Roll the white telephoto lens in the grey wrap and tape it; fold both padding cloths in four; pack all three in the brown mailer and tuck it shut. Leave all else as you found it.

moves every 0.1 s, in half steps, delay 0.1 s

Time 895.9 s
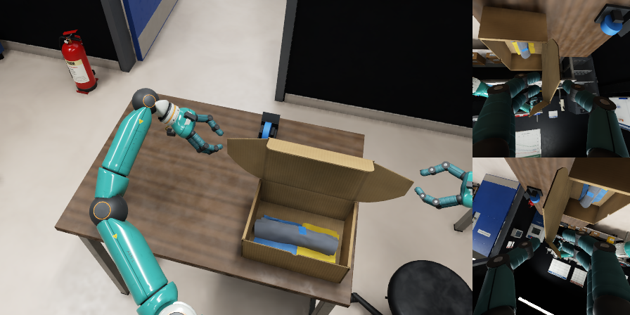C554 R622708385426546549467539414034t500474645i512525646m488525646e650717293 L485716427580560497512489599035t500527645i512475647m488474647e418715366

R517520511479510501500 L503500504502496496500
R517520511481510502500 L503500504502498496500
R512520511481510502500 L501500503502498496500
R511520510484508501500 L501500503504498497500
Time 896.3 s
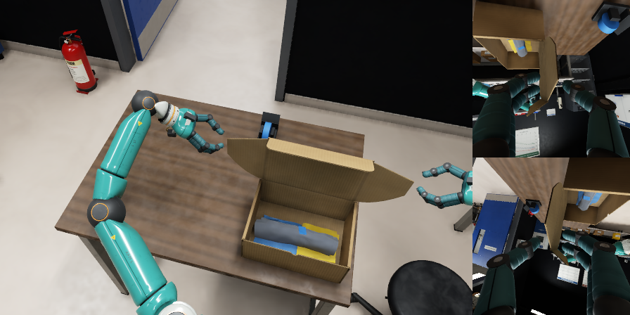C554 R626712387429552547460525412034t500474645i512525646m488525646e649716296 L485716428581558500510487599035t500527645i512475647m488474647e417716365

R509516509486506502500 L501500503
R508512506490506502500 L504500502501498498500
R506508505493504501500
R505506503494504499500
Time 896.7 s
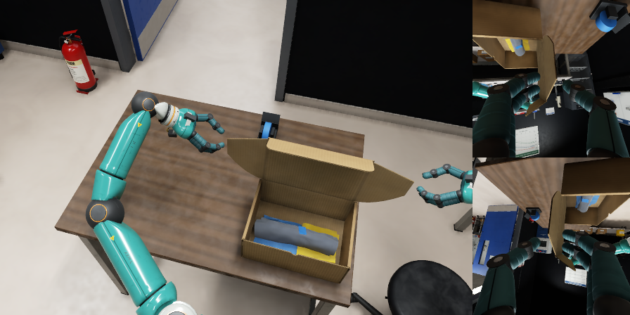C554 R628716389430556545456516412034t500474645i512525646m488525646e648716299 L486716429582557502508486599035t500527645i512475647m488474647e416716365

R501504503 L499500502500498500500
hold
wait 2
R500498500
Re497502501 L500498500e502504501
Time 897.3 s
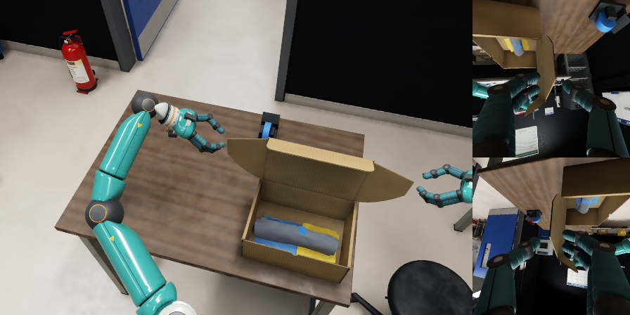C554 R628717389431557545455514412034t500474645i512525646m488525646e648716300 L486716429582557502507486599035t500527645i512475647m488474647e416716364

R500498500e497506505 Le505510503
Re495514509 L500498500e508514506
R500496500e494518512 Le510518507
Re493520514 Le512520508
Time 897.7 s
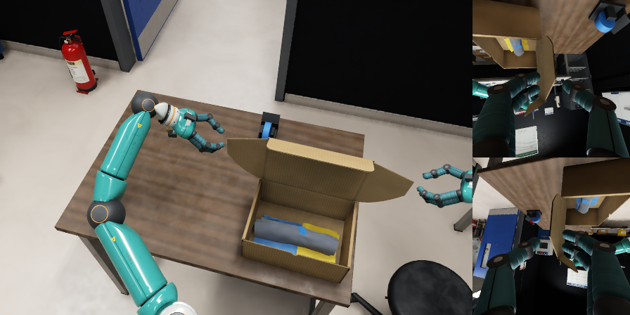C554 R628716389431557544455514412034t500474645i512525646m488525646e647718301 L486716429582557502507486599035t500527645i512475647m488474647e416718365

Re492520516 Le513522509
Re492520516 Le516522508
Re491522518 Le516522508
Re488520519 Le516520508
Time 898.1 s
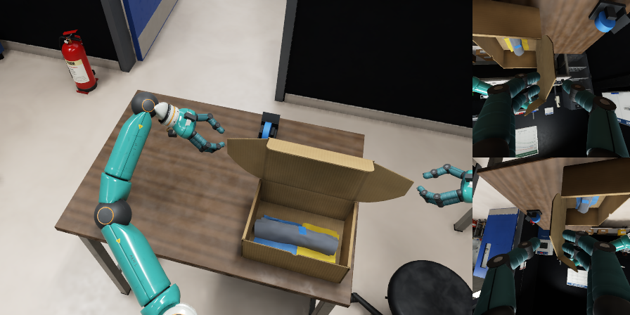C554 R628716389431557545455514412034t500474645i512525646m488525646e645722304 L486716429582557502507486599035t500527645i512475647m488474647e419723367

Re488518519 Le518520509
Re488518519 Le518520509
R500500500e486516518 L500500500e519518507
Re485516520 Le520518508
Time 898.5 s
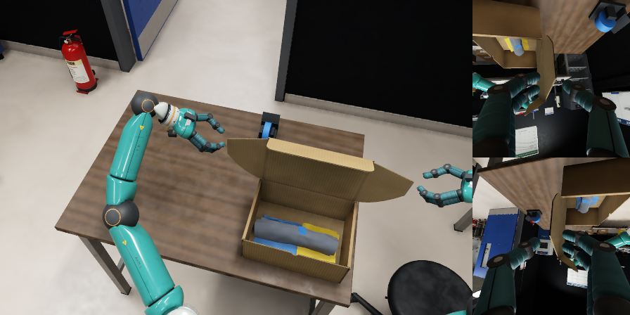C554 R628716389431557544455514412034t500474645i512525646m488525646e643726308 L485716429582557502507486599035t500527645i512475647m488474647e423727369

Re485514520 Le519516507
R499500502e489508512 L502500501e513510505
R499502502e495504506 L502502501e508506502
R500502500 L500502500
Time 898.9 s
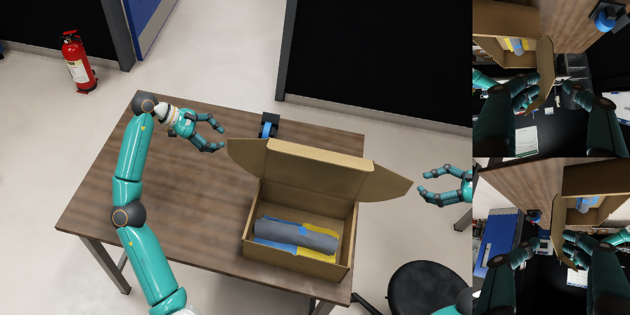C554 R629716389431557545455514412034t500474645i512525646m488525646e640729312 L486716429582557502507486599035t500527645i512475647m488474647e427730371

hold
hold
R500502500
hold
hold
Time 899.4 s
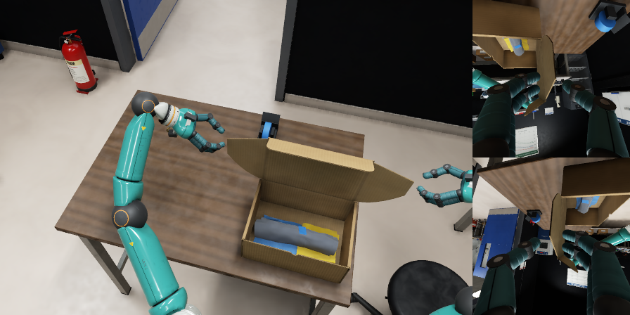C554 R628716389431557544455514412034t500474645i512525646m488525646e640729312 L486716429582557502507486599035t500527645i512475647m488474647e427731371

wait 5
R495506504 L506506501m500501500
R490510506 L513510502i500501500
R484516510i500499500 L521516504t500499500
R477522513i500501500 L528520503501500498500t500500501
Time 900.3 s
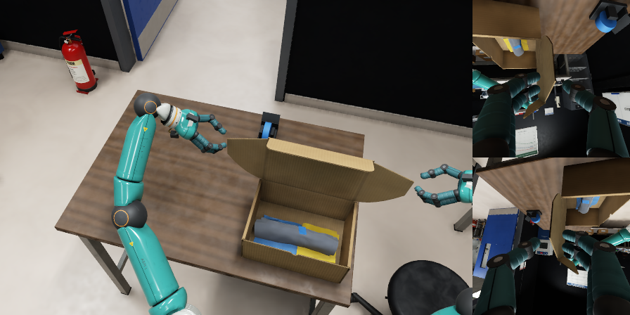C554 R627718390431557545455514412034t500474645i512525646m488525646e641730312 L487718429582557502507486599035t500527645i512475647m488475647e427731371

R477524515502500501500t500504499i500498499m500498499 L530524499t500495499i500504499m500504499
R476522512t500503500i500497500m500497500 L529524497t500497500i500504500m500504500
R474520511t500504500i500496500m500496500 L529522497t500499500i500501500m500501500
R474522511t500504501 L529522497t500495499i500504499m500504499
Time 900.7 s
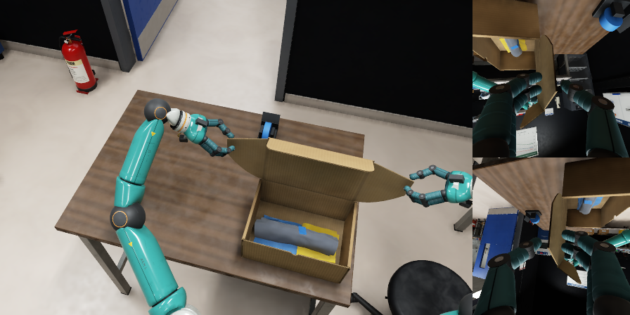C554 R622723393431557545455515412030t500476645i512524646m488523646e643733310 L494723429582557502507485599028t500523645i512478647m488478647e425734371

R478518511t500504500i500496500m500496500 L524518497t500497500i500503500m500503500
R485514508t500504500i500496500m500496500 L517512498t500495500i500504500m500505500
R492508503t500501500i500499500m500499500 Lt500496499i500503499m500503499
R497502501t500504499i500498500m500498500 L503502499502500501500t500488496i500509497m500509497
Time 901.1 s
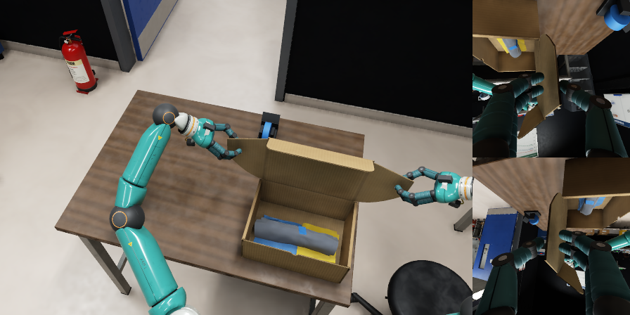C554 R618726395431557545455515412023t500480645i512520646m488520646e645735309 L498726429582556502507485599022t500520645i512481646m488480646e424736372

Rt500501500i500498500 Lt500498499i500502499m500502499
Rt500504499m500498500 Lt500493498i500505499m500506499
Rt500502500i500498500m500498500 Lt500504502i500497502m500497502
Rt500504500i500496500m500496500 Lt500502502i500499502m500499502
Lt500500503i500501502m500501502
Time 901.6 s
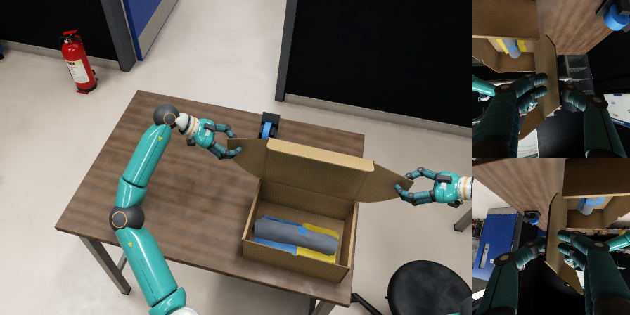C554 R617726395431557545455515412017t500484645i512517646m488517646e645735309 L498726428582557503507485599009t500513643i512486645m488486645e424736372

Rt500504500i500496500m500496500 Li500504501m500504501
Rt500504500i500496500m500496500 Lt500496500i500505500m500505500
Ri500496500m500496500 Lt500494500i500506500m500506500
Rt500504500i500496500m500496500 Lt500494500i500506500m500506500
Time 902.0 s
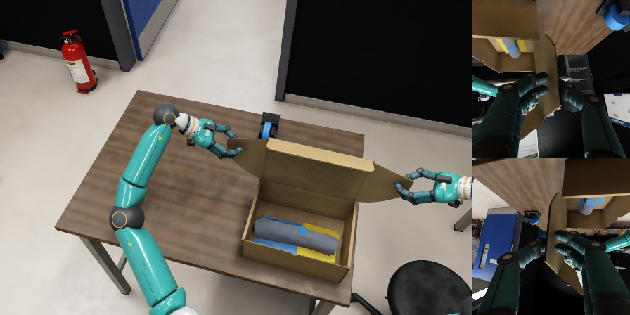C554 R617726395431557545455515412008t500488645i512513646m488513646e645735309 L498726428582557503507485599008t500513646i512488647m488488647e424736372

Rt500504500i500496500m500496500 Lt500495500i500506500m500506500
Ri500496500m500496500 Lt500498499i500502499m500502499
Rt500499500i500496500m500496500 Lt500494496i500504497m500505497
Rt500502499i500498499m500498499 Lt500489494i500507496m500508496
